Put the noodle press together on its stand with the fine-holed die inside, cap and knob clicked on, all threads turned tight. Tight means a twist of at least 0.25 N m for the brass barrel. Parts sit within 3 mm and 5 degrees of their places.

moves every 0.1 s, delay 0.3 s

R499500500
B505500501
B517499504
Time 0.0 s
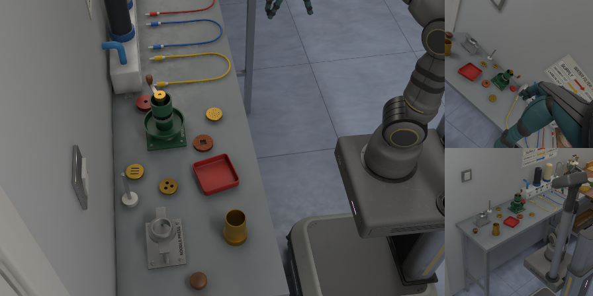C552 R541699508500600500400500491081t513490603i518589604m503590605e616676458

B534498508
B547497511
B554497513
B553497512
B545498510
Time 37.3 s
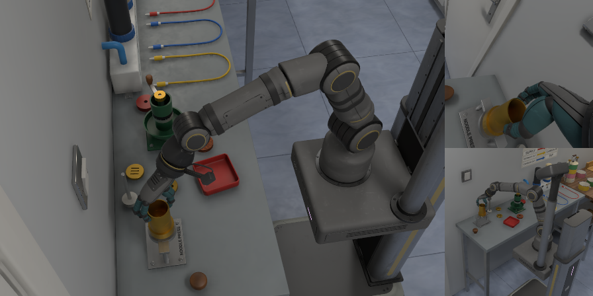C552 R462743396501600501411501455042t511512604i518566605m503566605e554681441

R498499501502571501500t502506500i500495500
R499499501502569502500t501504500i500497500m500499500
R500499501501559502500t500503500i500499500
R500500501501541501500t500501500i500501500m500501500
R500500501500508500500t501500500i500502500m500502500
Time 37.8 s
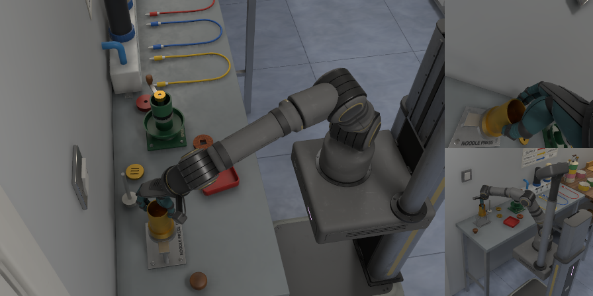C552 R462743396501600499412502548044t512509605i518566606m503565605e555686425

R499500501500475500500t501499500i500503500m500503500
R500499501500450500500t501498500i500504500m500503500
R501499500500437500500t500496500i500505500m500505500
R501500499500431500500t500497500
R501500499500430500500t500499500
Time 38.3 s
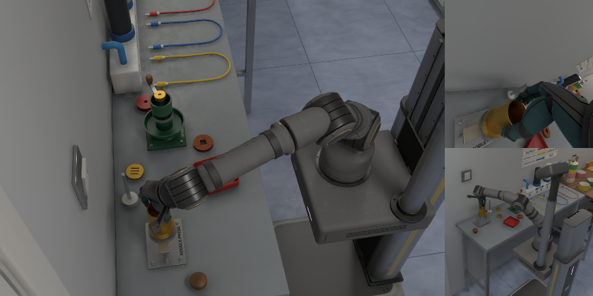C552 R462743396500600500427500569048t512507605i518568606m503568605e550693417

R501499500500432501500t501501500
R500498501499434501500
R499498501499436501500
R499498501498436501500
R499498500498434500500
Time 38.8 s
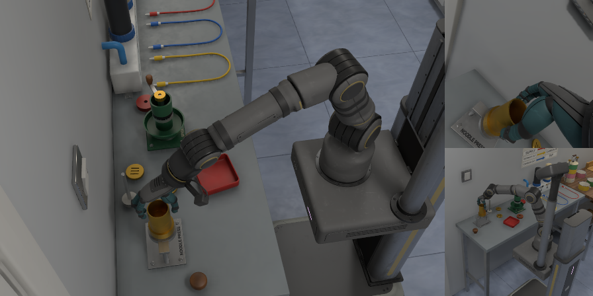C552 R463744395501600501402501479055t512505605i518572606m503572605e557682434

R500498500498432500500m500499500
R500498500498438500500t500504500i500496500m500495500
R500498501498449500500
R500499502498466499500t500504500i500496500m500495500
R500500502499482499500t500499500i500496500
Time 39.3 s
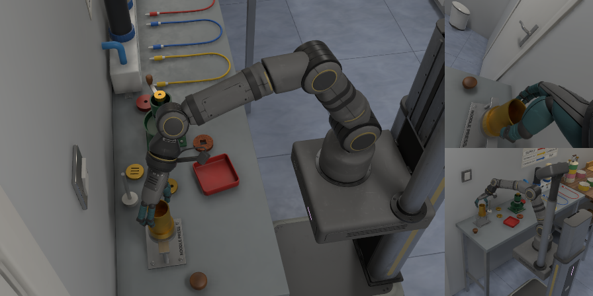C552 R463744395500600502450502413054t513505605i518572606m503572605e546684444

Rt500507499i500496499m500498499
Rt501524496i499486498m501493498
Rt503538488i499477494m501488496
Rt503535490
R500499500500505500500t502530492i499480495m500487497
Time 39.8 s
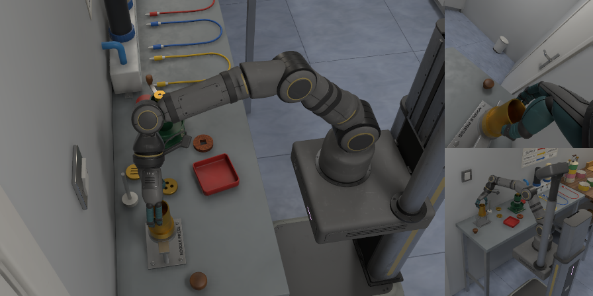C552 R463743395500600500497500400044t513510604i518567605m503566605e535692445

R499499499500521500500t502522496i499485498m500490499
R499499499500540500500t501516497i499489498m500493499
R499499500500556500500t501512498i499492499m501495499
R499500501500564500500t500509499i499495499m501496499
R499500501500566500500t501507500i500497500m500497500
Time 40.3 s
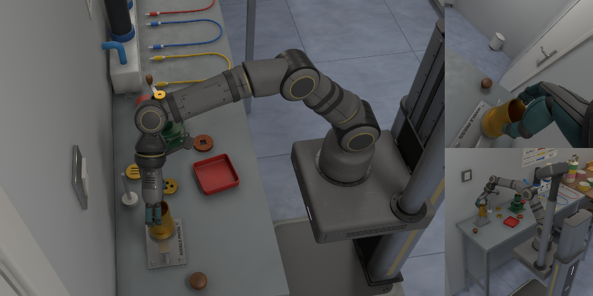C552 R463743395500600500485500401042t513511605i518566605m503565605e536691445

R499500501500566501500t501506500i500497500m500497500
R499500501500565501500t501507500i500496500
R499500501500564501500t501510499i499493499m500495499
R499500501500566501500t502512499i499492499m500494499
R498500502501568501500t502513499e500517455
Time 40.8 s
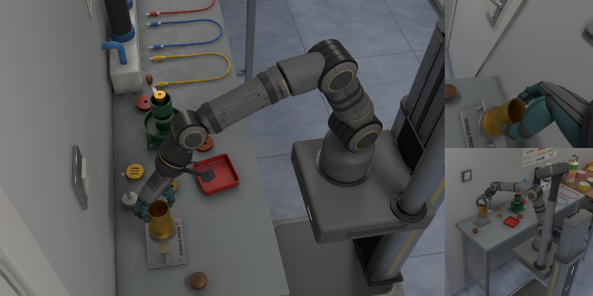C552 R462744395501600500413501451044t513510605i518567605m503566605e553681441

R498499502502570501500
R499499502502570501500t501511499i500493499m500495499
R500499501502562501500t500505500i500498500m500499500
R500500501501549501500t500501500i500501500m500501500
R500500501501518500500t501500500i500502500m500502500
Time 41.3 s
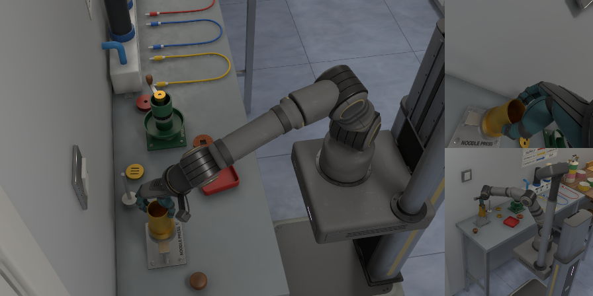C552 R462744396501600499406501533043t513510605i518566605m503565605e556685426

R500500501501485500500t501499500i500503500m500502500
R500499501501456499500t501499500i500503500m500503500
R501499501500440499500t501496500i500505500m500505500
R501500500500433500500m500504500
R501500499499430500500m500503500
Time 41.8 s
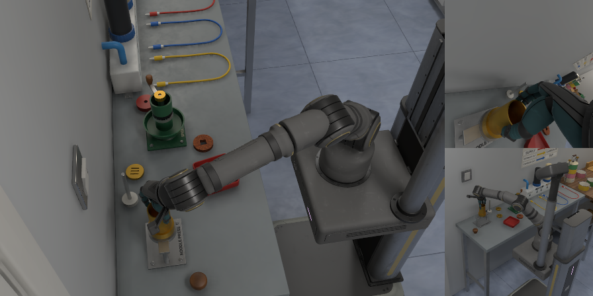C552 R462744396500600500430500572048t512507605i518568605m503567606e550694416

R501499499500431501500t500501500m500502500
R500498500500433501500
R499498501499435501500m501501500
R499498501499436500500
R499498501498435500500
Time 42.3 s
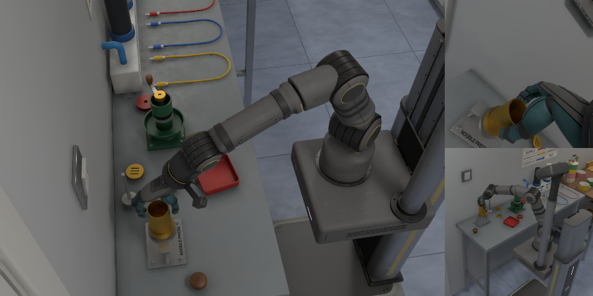C552 R463744395501600501401501484055t513505605i518572605m503572606e557682433

R499498500498433500500
R499498500497436500500t500504500i500494500m500495500
R499498501498445500500
R500499501498468499500t500504500i500495500m500495500
R500500501499502499500t500502500i500499500m500499500
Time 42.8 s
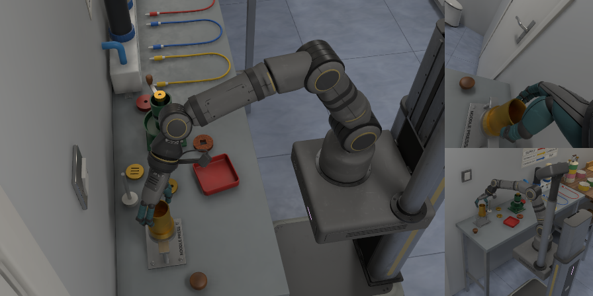C552 R463744395500600502454502411054t513506605i518572605m504573606e547684444

R500500500500534499500t500517498i500489499m500495499
R500500501500556500500t502533492i499479496m500490497
R499499501500565500500t504539487i499475493m500488496
R499499501500567501500t505533491i499479495m500491498
R499499501500565501500t504528493i499480495m500490498
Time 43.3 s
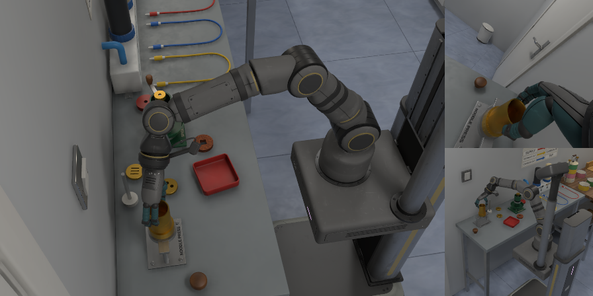C552 R462744395500600501475501403044t512510605i518566605m504567605e540688445

R499499501499563501500t504519496i499485497m500493499
R498499501499563501500t503512499i499490499m500495500
R498499501500565501500t503509499i499492499m501496500
R498499501501568501500t502507500i499493500m501497500e499518455
R498499501501570502500t502506500i499495500m501498500
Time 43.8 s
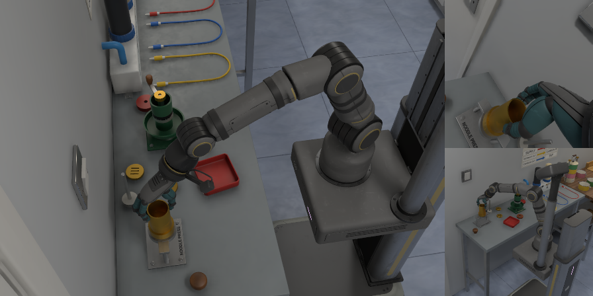C552 R462744396501600500405501470042t512511604i519566605m503566605e555681439

R499499501501570502500t501505500i499496500m500499500
R500499501501561501500t501503500i500499500
R500500501501547501500t500501500i500501500m500501500
R500500501501515500500t501500500i500502500m500502500
R500500501501482500500t501499500i500503500m500502500
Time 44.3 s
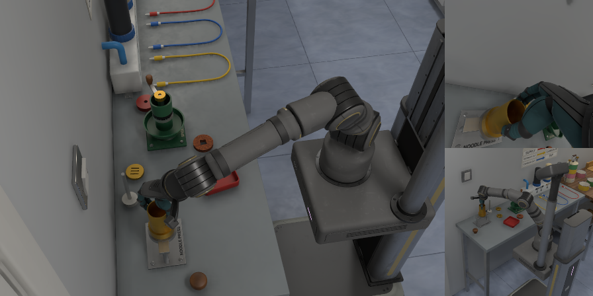C552 R462744396500600499421501561044t512509605i518566606m504565606e554688422

R500499500500454500500t501499500i500503500m500503500
R500499500500439500500t501496500i500505500m500506500
R501500500500432500500
R501500500500430500500t500499500
R501499500500431500500
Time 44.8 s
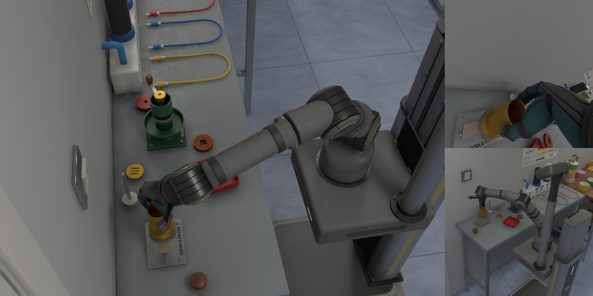C552 R462744396500600500424500565049t513507605i518569606m503568606e552691419

R500498500499434501500
R499498501499435501500t499501500
R499498501498435501500
R499498501498433500500
R499498500498431500500t500499500i500501500m500499500
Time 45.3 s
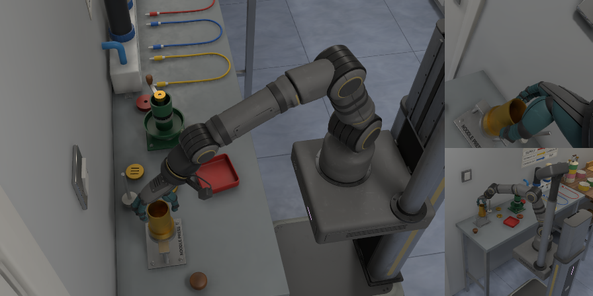C552 R463744395501600501406501465055t513505605i518572606m503573606e556681437

R500498500498436500500t500504500i500497500m500495500
R500498501498447499500
R500499501498474499500m500495500
R499499501499508499500t500503500i500497500m500497500
R500500500499537500500t500500499i500500499m500499500
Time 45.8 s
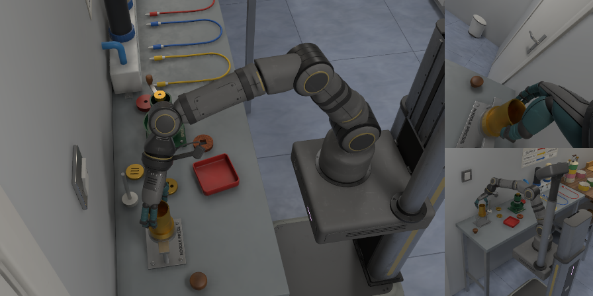C552 R463744395499600502465501406054t513506605i518572606m503572606e543687445

R500499500500555500500t501512499i499493499m500496499
R500500501500563500500t502527494i499484497m500491497
R499499501500565500500t504539488i499476494m500487496
R499499501499560501500t502519497i500489499m500494499
R498498500499550502500t500497500i500501500m500501500
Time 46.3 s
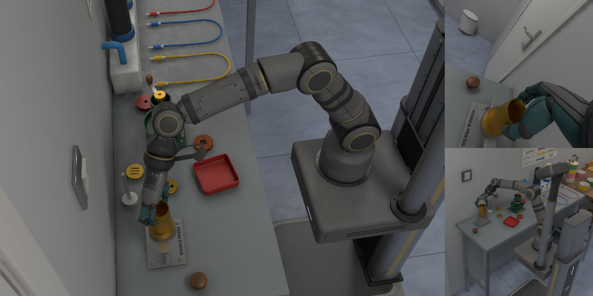C552 R463744395500600501450501414044t512510604i518567605m504566605e544686445

R498498500499526501500t500496500i500502500m501502500
R499499500500494501500t500496500i500503500m500502500
R500499501500465500500t501497500i500503500m500503500
R500500501500447500500t501497500i500504500m500503500
R500499501499438500500t501499500m500504500
